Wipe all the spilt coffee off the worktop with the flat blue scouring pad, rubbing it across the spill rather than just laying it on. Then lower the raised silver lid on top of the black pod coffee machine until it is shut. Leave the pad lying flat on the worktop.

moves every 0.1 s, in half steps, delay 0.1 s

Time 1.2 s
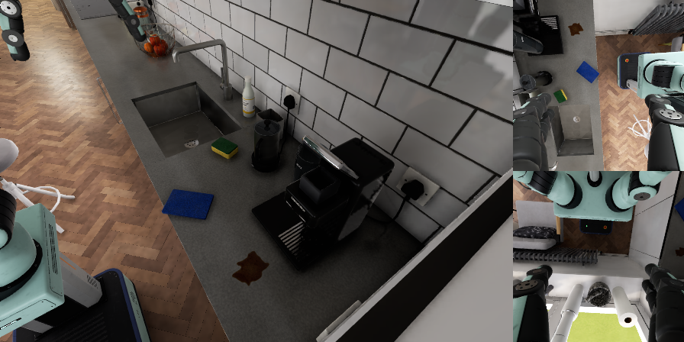C547 R359539225500600500583500556152t500408677i515590678m485590678e285517229 L424538359500600500417500444152t500592677i515409678m485409678e358512319

hold
L502516501500496500500t500496500i500504500m500504500
L505538504499492498500t500493500i500508500m500508500
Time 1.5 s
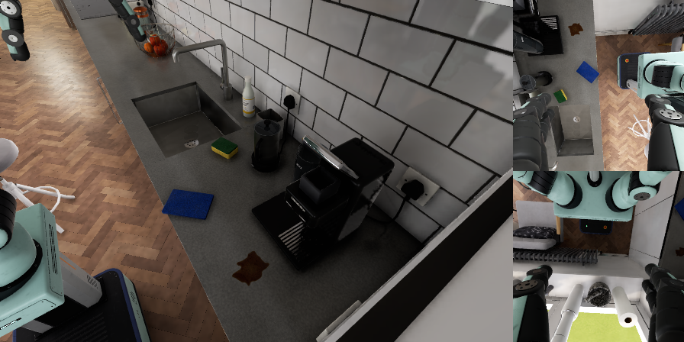C547 R359539225500600500583500556152t500408677i515590678m485590678e285517229 L424540359500600500418500443152t500591677i515411678m485411678e358512318

L511566505499488498500t500490500i500510500m500510500
L515586506499484496500t500490500i500510500m500510500
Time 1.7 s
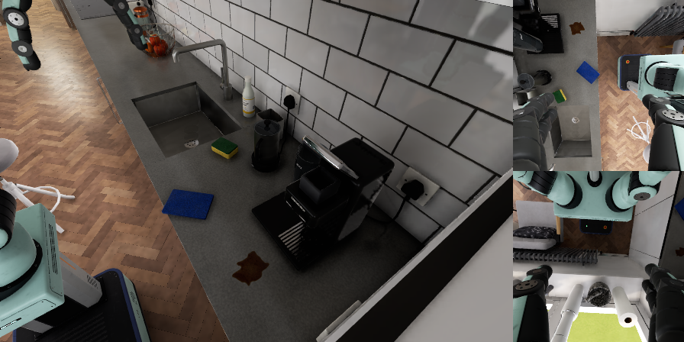C547 R359539225500600500583500556152t500408677i515590678m485590678e285517229 L426549360501600499421500438141t500583677i515419678m485419678e356512317

L519600505498480493500t500491500i500510500m500510500e484500477
L519604505498480493500t500493500i500510500m500510500e490500476
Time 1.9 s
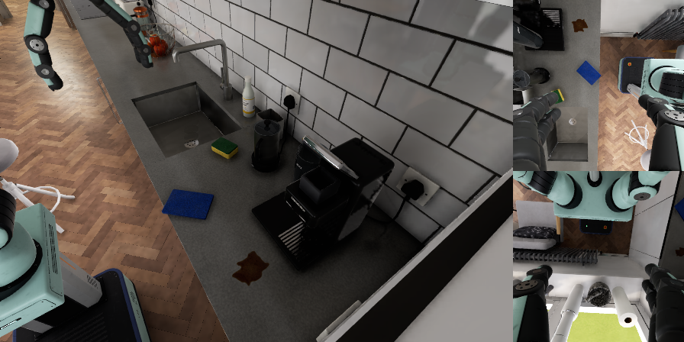C547 R360539225500600500583500556152t500408677i515590678m485590678e285517229 L427557360503600499425501434131t500578677i515424678m485424678e354512315

L519608507498480493500t500494500i500510500m500510500e495500482
L519608507498478493500t500494500i500510500m500510500e499498487
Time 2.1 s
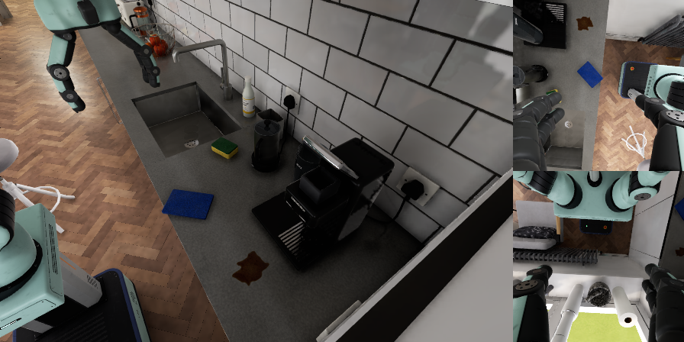C547 R360539225500600500583500556152t500408677i515590678m485590678e285517229 L430571361505600498431502427119t500573677i515432678m485432678e354512313

L519608507498478493500t500493500i500511500m500511500e505500491
L517606507500480494500t500493500i500511500m500511500e510500495
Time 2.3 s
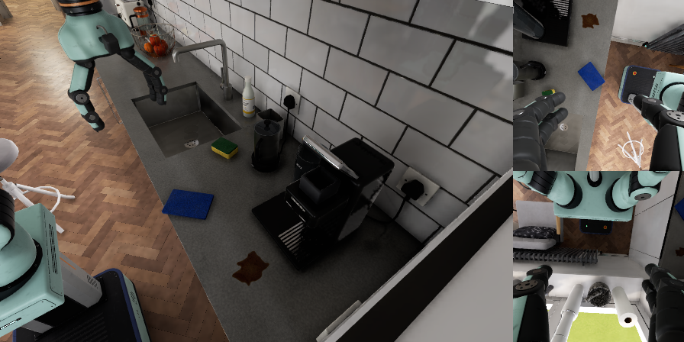C547 R359539225500600500583500556152t500408677i515590678m485590678e285517229 L432583362507600497437502422107t500569677i515439678m485439678e355512312

L517608507500480494500t500492500i500511500m500511500e515500500
L519608507500480494500t500492500i500504500m500504500e521500506
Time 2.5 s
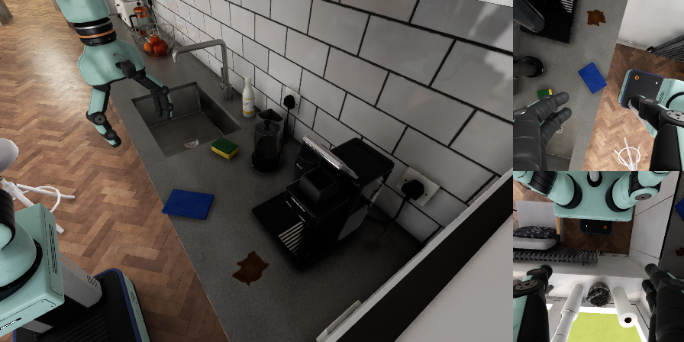C547 R360539225500600500583500556152t500408677i515590678m485590678e285517229 L434591363508600497442503419099t500565677i515444678m485444678e356512312

L519608507498478493500t500492500i500505500m500505500e526502510
L519608507498478493500t500491500
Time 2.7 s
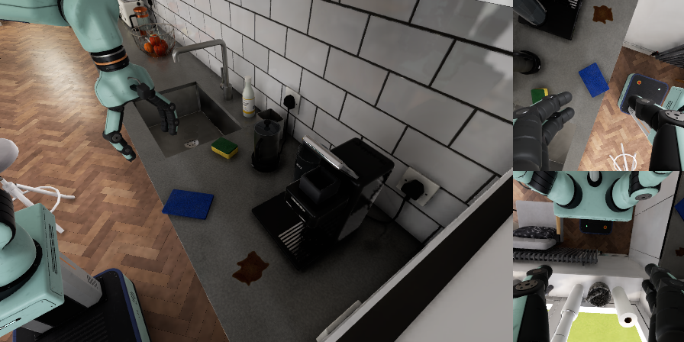C547 R360539225500600500583500556152t500408677i515590678m485590678e285517229 L436605364511599497450503413090t500559677i515447678m485447678e359512314

L519608507498480493500t500501500i500502500m500502500
L519608507500480494500t500494499i500508499m500508499
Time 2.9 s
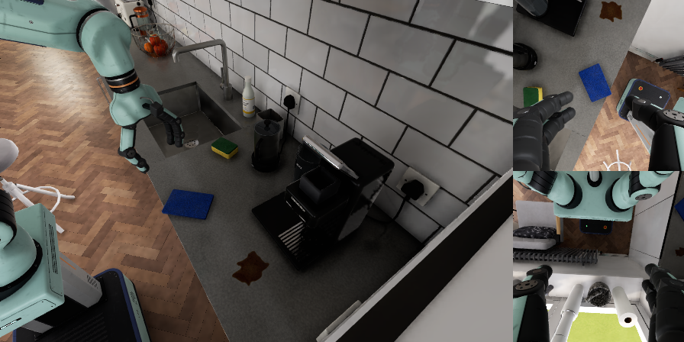C547 R359539225500600500583500556152t500408677i515590678m485590678e285517229 L438617364513599497457503410087t500558677i515448678m485448678e363513316

L519608507500480494500t500500499i500501500m500501500
L519608507499480496500t500497500
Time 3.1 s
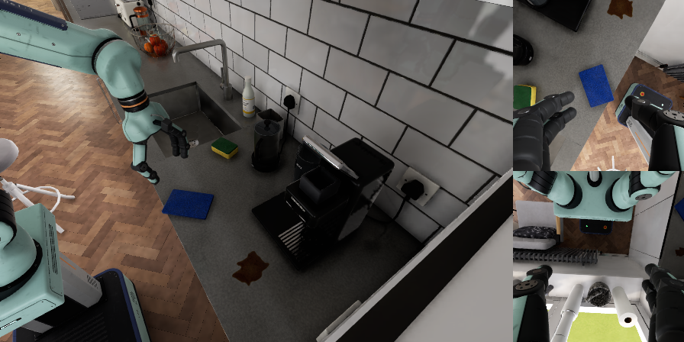C547 R360539225500600500583500556152t500408677i515590678m485590678e285517229 L440628365515599498464503407082t500555676i515451678m485451678e368513320

L519608507499482496500t500498500
L519606507499488496500
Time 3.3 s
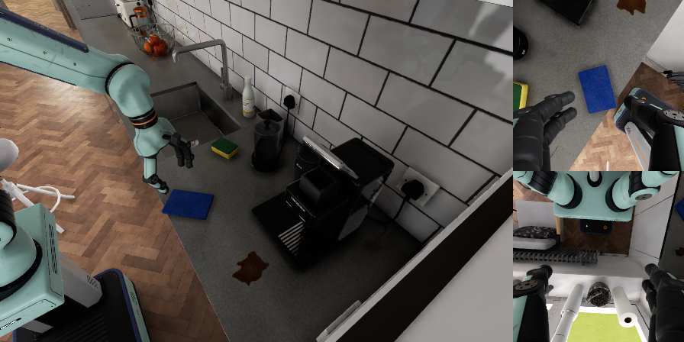C547 R360539225500600500583500556152t500408677i515590678m485590678e285517229 L442640366516599498470503405082t500554677i515450678m485450678e374515325

L515592506
L511570505
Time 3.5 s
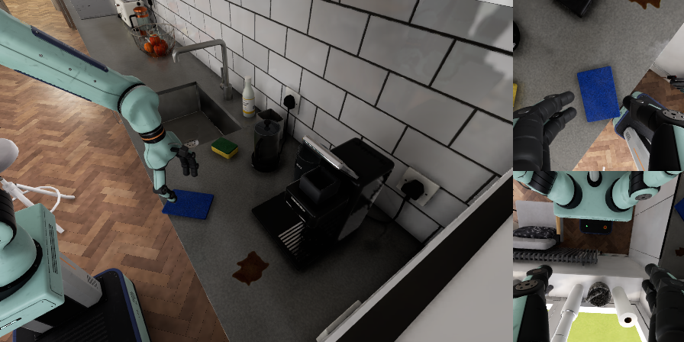C547 R360539225500600500583500556152t500408677i515590678m485590678e285517229 L444647366517599498471503404081t500553677i515449678m485449678e380517330

L508542502
L504518499
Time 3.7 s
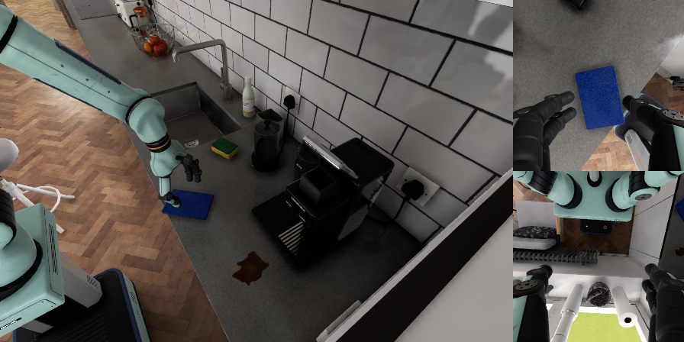C547 R360539225500600500583500556152t500408677i515590678m485590678e285517229 L444652367517599498471503404081t500553677i515449678m485449678e383519333

hold
hold
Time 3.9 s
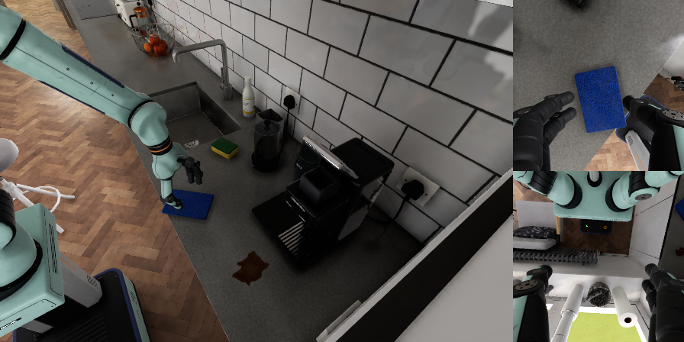C547 R359539225500600500583500556152t500408677i515590678m485590678e285517229 L445653367517599498471503404081t500553677i515449678m485449678e384519333

hold
L501522502
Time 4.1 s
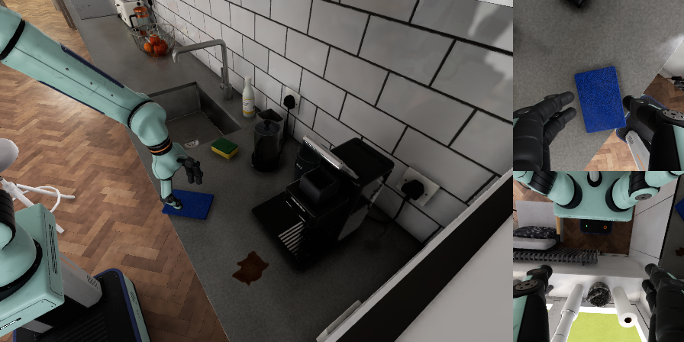C547 R360539225500600500583500556152t500408677i515590678m485590678e285517229 L445653367517598498471504404081t500553677i515449678m485449678e384519333

L503546503
L503554503
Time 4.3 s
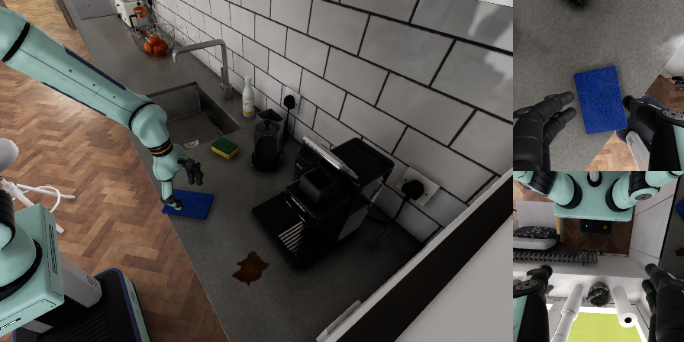C547 R359539225500600500583500556152t500408677i515590678m485590678e285517229 L445659367517599498471503404081t500553677i515449678m485449678e387520336

L501546502
L500538500
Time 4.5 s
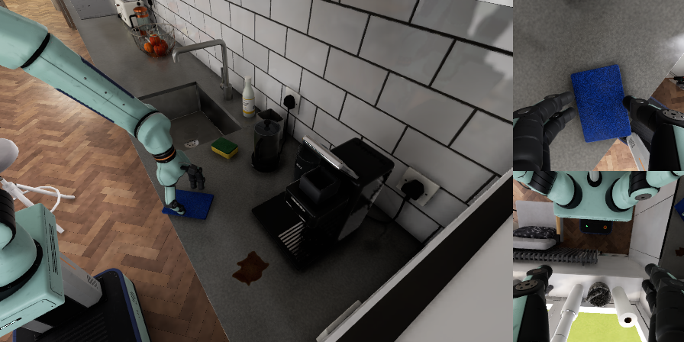C547 R360539225500600500583500556152t500408677i515590678m485590678e285517229 L445663367517599498471503404081t500553677i515449678m485449678e390522338

L500530500
L500520500
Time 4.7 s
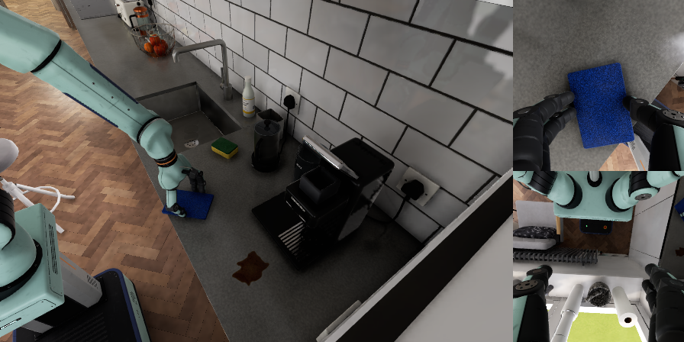C547 R359538225500600500583500556152t500408677i515590678m485590678e285517229 L445665367517599498471503404081t500552676i515449678m485449678e392524340

hold
hold
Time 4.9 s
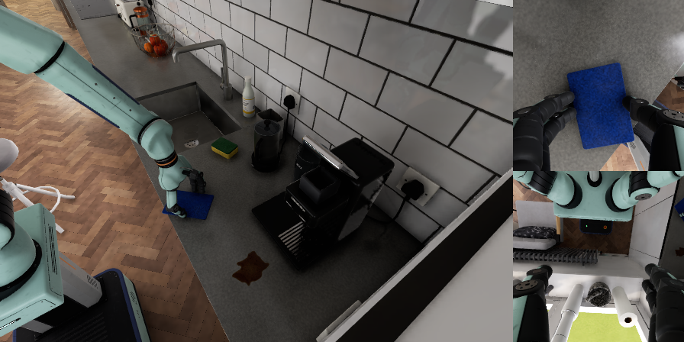C547 R359538225500600500583500556152t500408677i515590678m485590678e285517229 L445665367517599498471503404081t500552676i515449678m485450678e392524340

Lt500500501m500499500
L502510499
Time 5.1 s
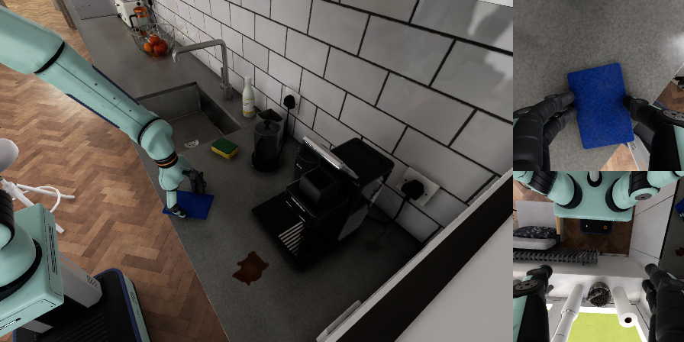C547 R359539225500600500583500556152t500408677i515590678m485590678e285517229 L445665367517599498471503404080t500552676i515449678m485450678e392524340

L515508485502492501500
L531504471502482499500
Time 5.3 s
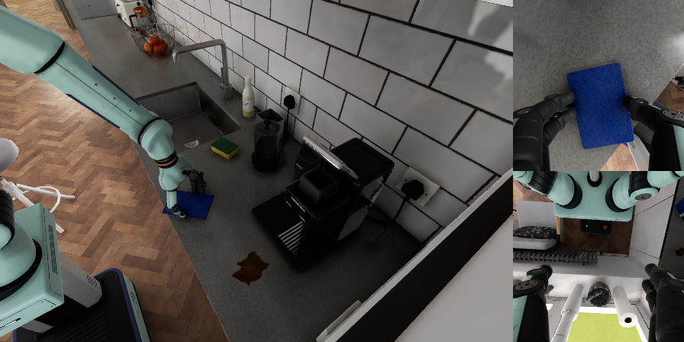C547 R359538225500600500583500556152t500408677i515590678m485590678e285517229 L447665366517599498474503403080t500551676i515449678m485449678e393524340

L542504462502476499500
L545504459502476499500t500502501
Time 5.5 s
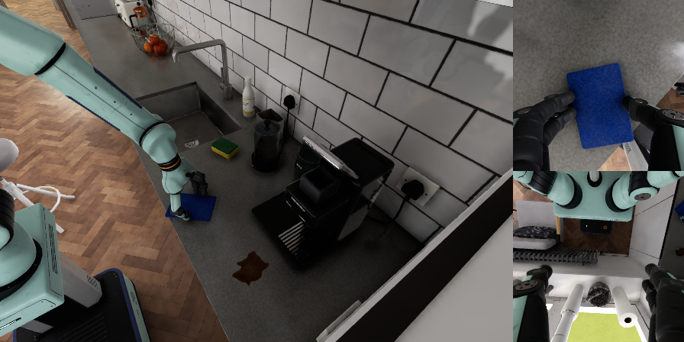C547 R359539225500600500583500556152t500408677i515590678m485590678e285517229 L450665363517599499481503402080t500551676i515449678m485448678e393524339

L545504459502476499500
L545506459502474501500
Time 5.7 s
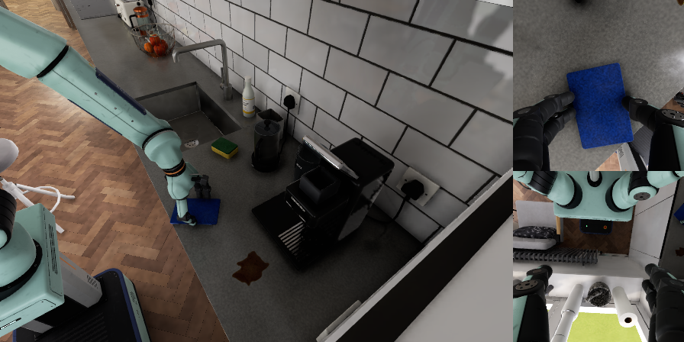C547 R359538225500600500583500556152t500408677i515590678m485590678e285517229 L455665358517599501489503401080t500551677i515449678m485448678e395525339

L548506457502474501500t500502501m500500501
L549506458502472499500t500503501
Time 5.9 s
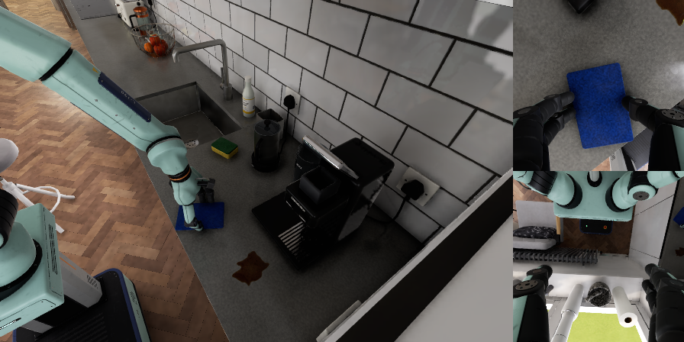C547 R359538225500600500583500556152t500408677i515590678m485590678e285517229 L461665353517599502501502400080t500551677i515449678m485448678e397526338

L552506455502472499500
L554506451502470499500m500501500
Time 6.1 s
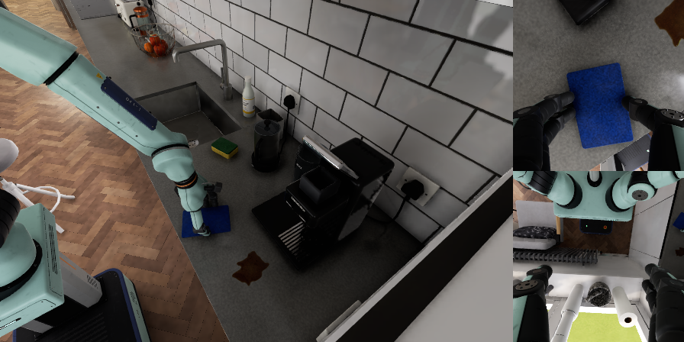C547 R359538225500600500583500556152t500408677i515590678m485590678e285517229 L465665349517599504508502400081t500552677i515449678m485448679e400527337

L558506448502466501500t500503500e538520490
L565506441502464501500m500502500e545524488
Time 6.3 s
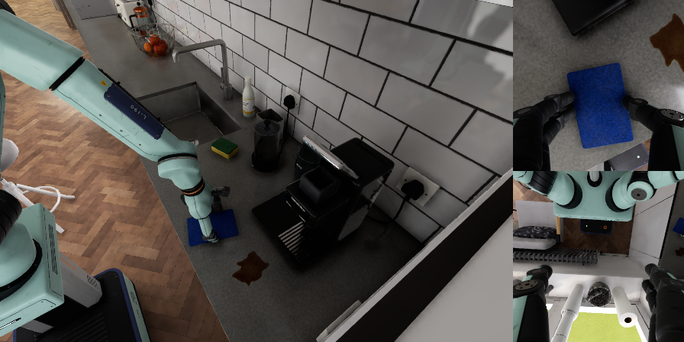C547 R359538225500600500583500556152t500408677i515590678m485590678e285517229 L471665344516599505520502402081t500552677i515449678m485448679e403528336

L569506439504462501500t500503500
L570506430504466499500
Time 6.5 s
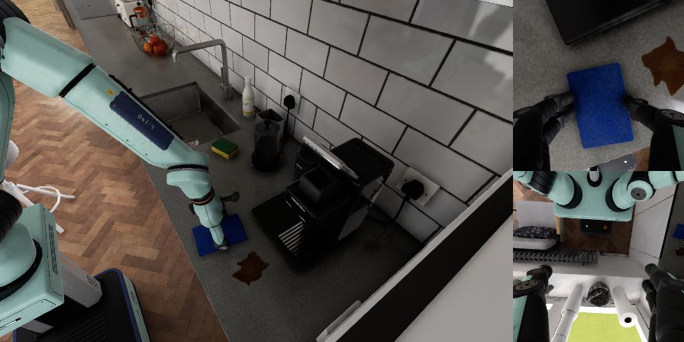C547 R359538225500600500583500556152t500408677i515590678m485590678e285517229 L478665338515599508533502406081t500552677i515449678m485449679e408531334

L569506426502474499500
L567506419502486501500m500501499
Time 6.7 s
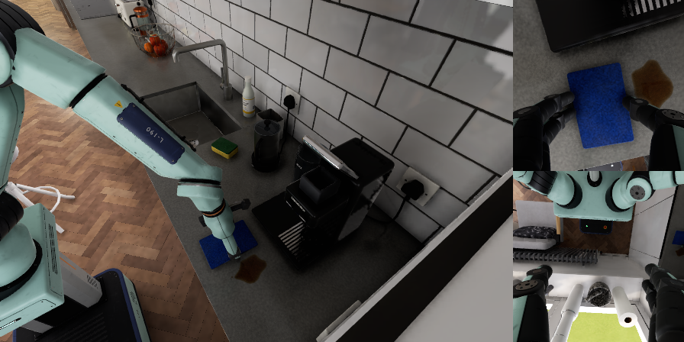C547 R359538225500600500583500556152t500408677i515590678m485590678e285517229 L486665328514599509543502410081t500552677i515449678m485449678e413533331

L566506413
L566506408
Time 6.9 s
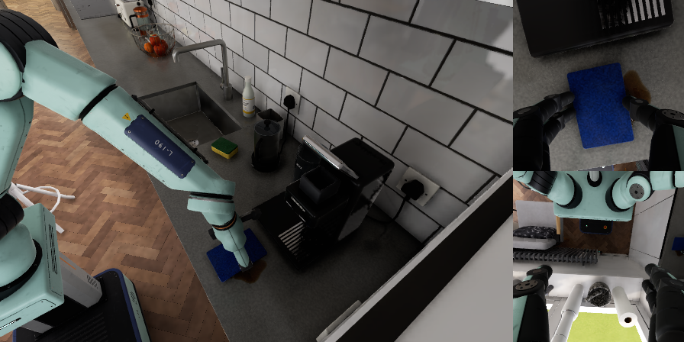C547 R359538225500600500583500556152t500408677i515590678m485590678e285517229 L491665321514599509544502410081t500552677i515449678m485449678e418537328

L561506409e548538462
L558506413e546538461
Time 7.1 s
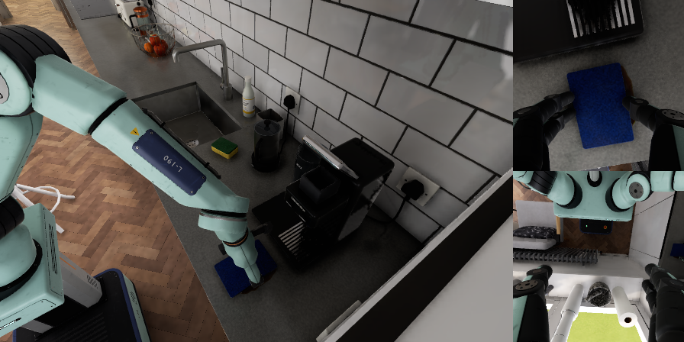C547 R359538225500600500583500556152t500408677i515590678m485590678e285517229 L499665309514599510544503410081t500552677i515449678m485449678e422540324

L545506430e535532466
L517506461
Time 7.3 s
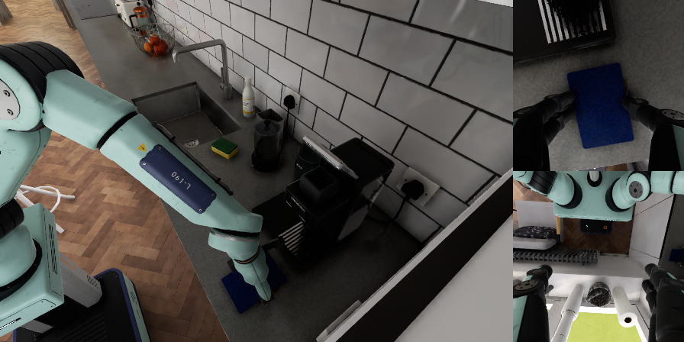C547 R359538225500600500583500556152t500408677i515590678m485590678e285517229 L503665304514599510544503410081t500552677i515449678m485449678e426543320

L485506500t500503500m500502500
L461506543
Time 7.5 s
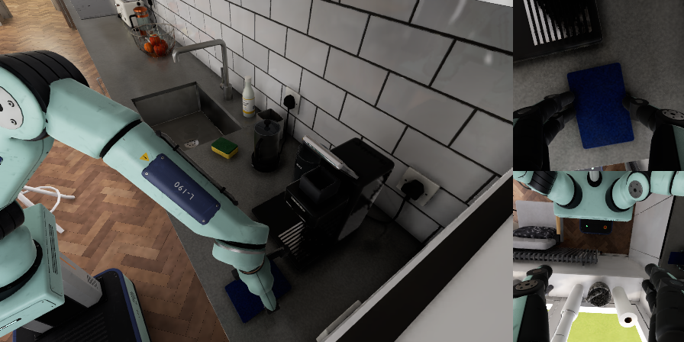C547 R360539225500600500583500556152t500408677i515590678m485590678e285517229 L502665303514599510544502410083t500555677i515449678m485449678e426543320

L448506573m500500501
L442506585t500498500
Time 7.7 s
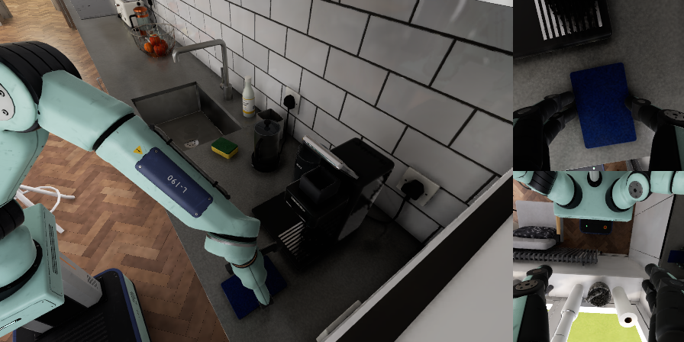C547 R359539225500600500583500556152t500408677i515590678m485590678e285517229 L497665310515598509544502410085t500557676i515449678m485450678e422540323

L452504582t500496500m500499500
L468506568
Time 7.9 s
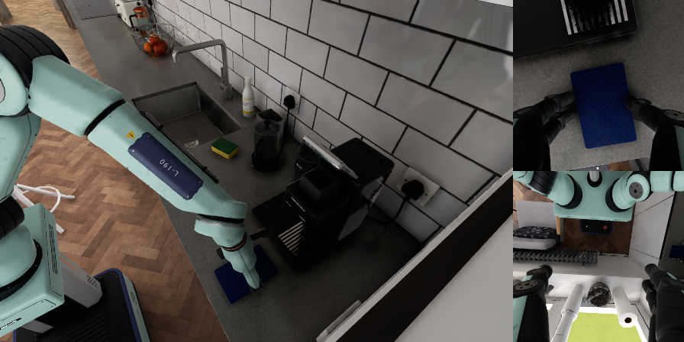C547 R359539225500600500583500556152t500408677i515590678m485590678e285517229 L492665318515598509544502410084t500556676i515449678m485451678e418537326

L495506538t500495501m500498500
L521504493
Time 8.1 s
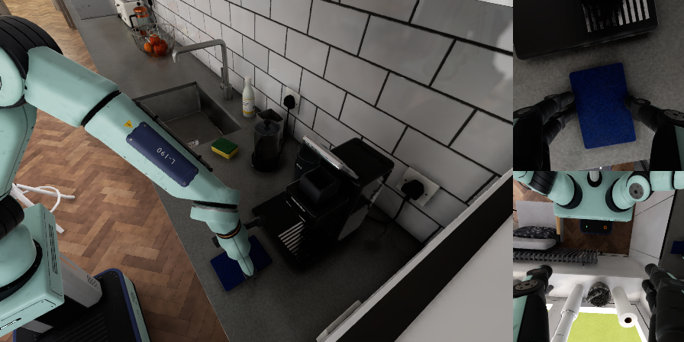C547 R359538225500600500583500556152t500408677i515590678m485590678e285517229 L491665322515599509544502410083t500555676i515449678m485450678e417536328

L542504456t500496501
L553506430e542532470
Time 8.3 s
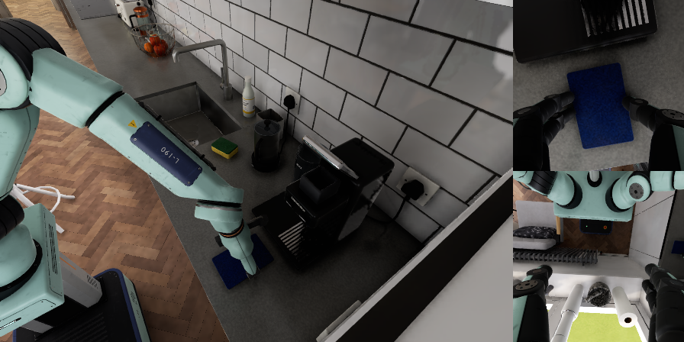C547 R359538225500600500583500556152t500408677i515590678m485590678e285517229 L495665318514599509544502410080t500551677i515449678m485447678e420538326

L557506418e545536465
L557506416t500501500m500502500e545540459
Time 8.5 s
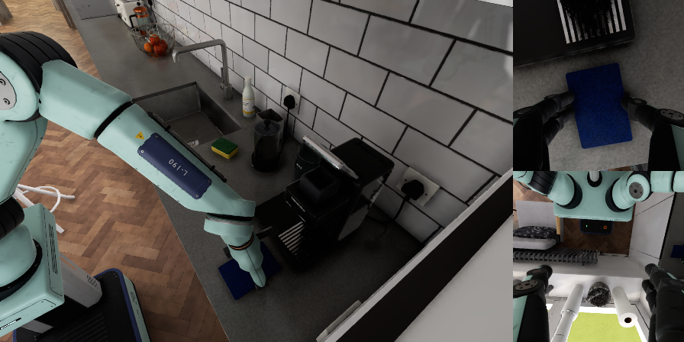C547 R359538225500600500583500556152t500408677i515590678m485590678e285517229 L501665310514599509544502410079t500550677i515449678m485447678e424542323

L552506419t500502500m500503500e540540455
L543506429t500503500e532534459
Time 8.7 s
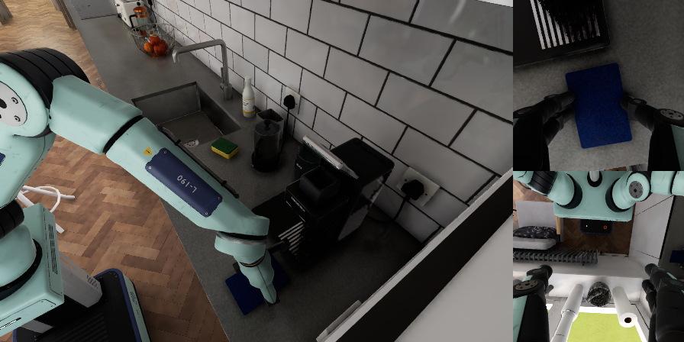C547 R359538225500600500583500556152t500408677i515590678m485590678e285517229 L506665302514599510544503410079t500549677i515449678m485447678e428546319

L521506456t500504500
L489506501m500504500
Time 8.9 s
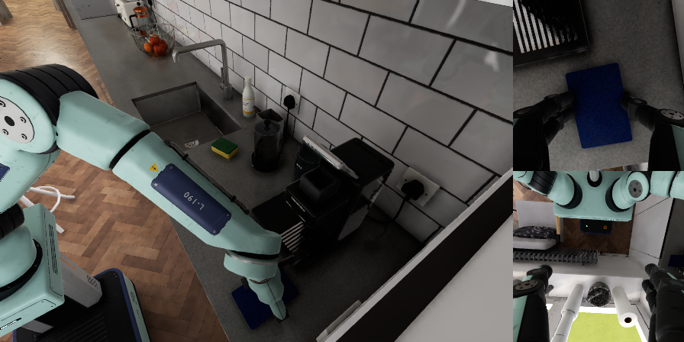C547 R359539225500600500583500556152t500408677i515590678m485590678e285517229 L509665296514599510544503410080t500550676i515449678m485448678e430548316

L463506543t500504500
L449506571
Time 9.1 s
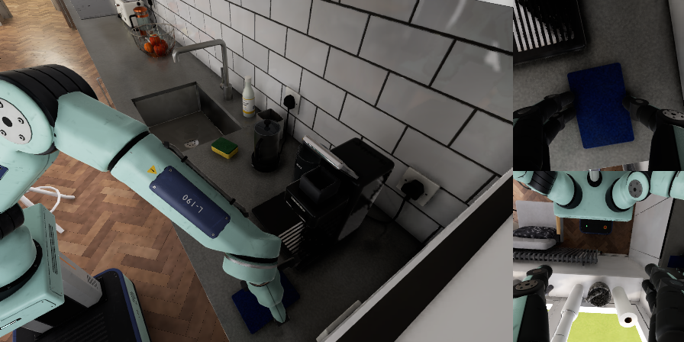C547 R359539225500600500583500556152t500408677i515590678m485590678e285517229 L506665300514599510544502410082t500555676i515449678m485450678e428545318

L442504585m500499500
L441504589t500498501
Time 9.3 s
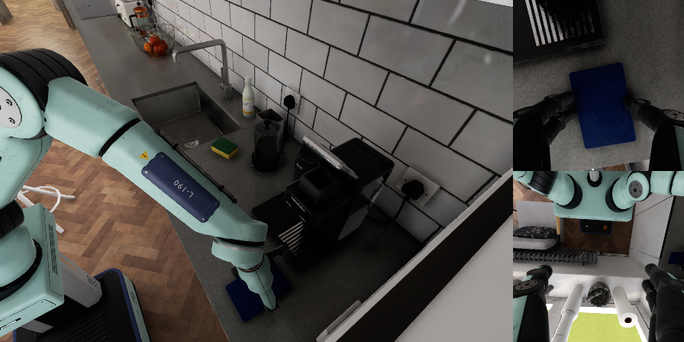C547 R359539225500600500583500556152t500408677i515590678m485590678e285517229 L501665308515598509544502410083t500556676i515449678m485451678e424541322

L439506589t500497501m500498500
L440506587m500498500
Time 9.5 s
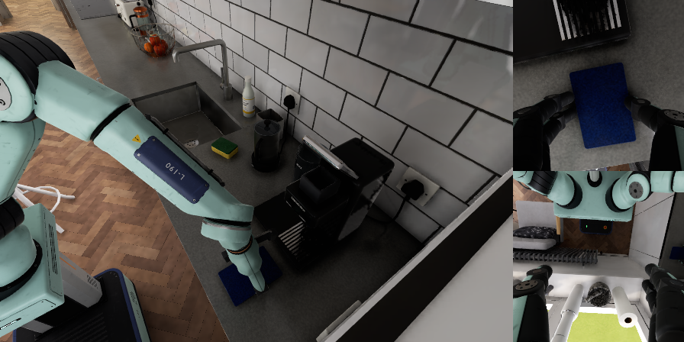C547 R359539225500600500583500556152t500408677i515590678m485590678e285517229 L495665317515598509544502410083t500555677i515449678m485450678e420538326

L440506587t500496501
L441506589t500496500e463478533
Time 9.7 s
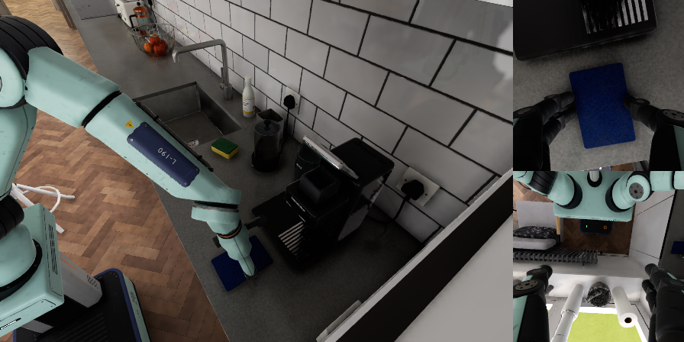C547 R359539225500600500583500556152t500408677i515590678m485590678e285517229 L487665327515598509544502410083t500554677i515449678m485449678e415535329

L446506580t500496500e468482531
L454506566t500496500
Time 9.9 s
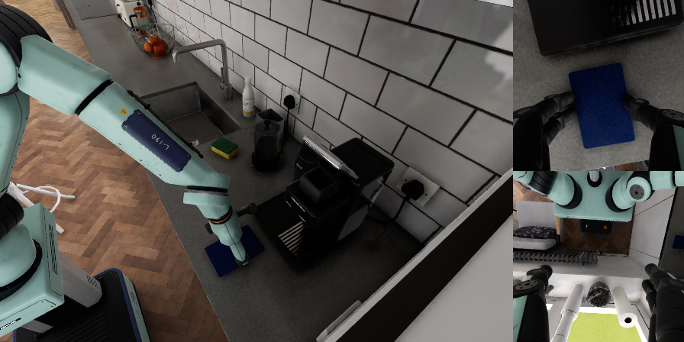C547 R359538225500600500583500556152t500408677i515590678m485590678e285517229 L482665335515598509544502410082t500553677i515449678m485449678e411533332

L469506543
L485506523
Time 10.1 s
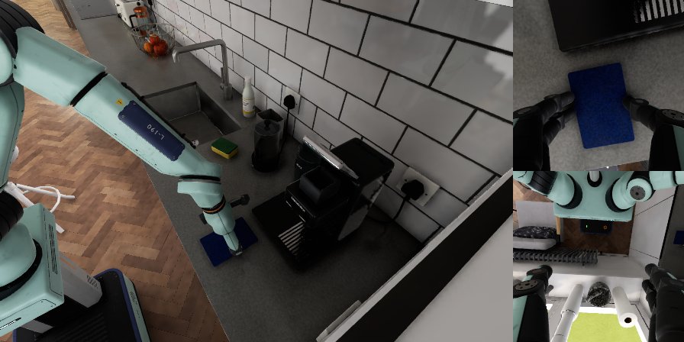C547 R359539225500600500583500556152t500408677i515590678m485590678e285517229 L480665338515598509544502410081t500553677i515449678m485449678e409532334

Lt500497500
hold
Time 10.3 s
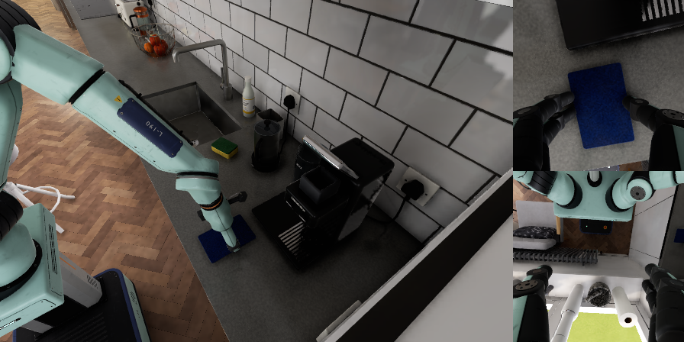C547 R359539225500600500583500556152t500408677i515590678m485590678e285517229 L479665339515598509544502410081t500553677i515449678m485449678e409531334

hold
L497480503t500497500
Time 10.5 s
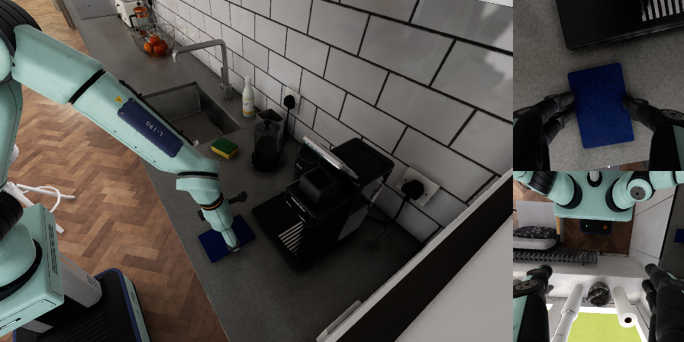C547 R359539225500600500583500556152t500408677i515590678m485590678e285517229 L479665339514599509544502410081t500552677i515449678m485449678e409531334

L499452502
L510424494503500497500t500499500
